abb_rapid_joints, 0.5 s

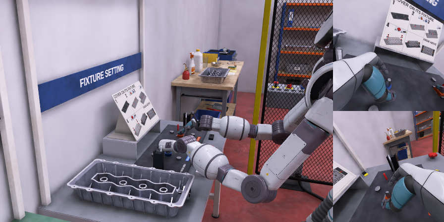R joints 44 20 -25 80 -24 -65 130, 899 -318 69, 78 10 -61, 13 -99 0, 33, tips 22 22 153, 21 96 154, 9 54 88. L joints 42 13 -28 83 23 -40 65, 849 -15 67, 27 -74 -61, -94 -35 1, 41, tips 20 -15 153, 21 -100 155, 9 -54 88. Torso joints 522. Base. Camera 111 1473 832, 43 -85 -30, -89 -46 1
T_ROB_R: MoveAbsJ [43.8,20.1,-25.4,79.9,-24.4,-65.0,129.9], vmax, fine, tool0;
T_ROB_R: g_MoveTo 32.6;
T_ROB_R: Set_thumb [22.0,21.9,153.3];
T_ROB_R: Set_index [21.2,95.6,154.4];
T_ROB_R: Set_middle [8.8,54.1,88.3];
T_ROB_L: MoveAbsJ [42.5,12.8,-28.1,82.8,23.3,-39.8,64.6], vmax, fine, tool0;
T_ROB_L: g_MoveTo 41.1;
T_ROB_L: Set_thumb [20.5,-15.4,153.3];
T_ROB_L: Set_index [20.9,-100.1,154.6];
T_ROB_L: Set_middle [8.7,-53.6,88.3];
Set_torso [521.9];
Set_base [0.0,0.0,0.0];

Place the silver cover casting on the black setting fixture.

T_ROB_R: MoveAbsJ [44.6,23.5,-23.4,93.9,-17.7,-75.2,121.2], vmax, fine, tool0;
T_ROB_R: g_MoveTo 29.3;
T_ROB_R: Set_thumb [21.0,23.8,153.3];
T_ROB_R: Set_index [21.5,92.1,154.5];
T_ROB_R: Set_middle [8.8,54.0,92.4];
T_ROB_L: MoveAbsJ [43.9,15.1,-26.4,95.7,22.9,-52.8,69.0], vmax, fine, tool0;
T_ROB_L: g_MoveTo 37.4;
T_ROB_L: Set_thumb [21.9,-18.0,152.8];
T_ROB_L: Set_index [21.3,-97.7,154.6];
T_ROB_L: Set_middle [8.7,-54.4,93.0];
Set_base [0.0,-0.1,0.0];
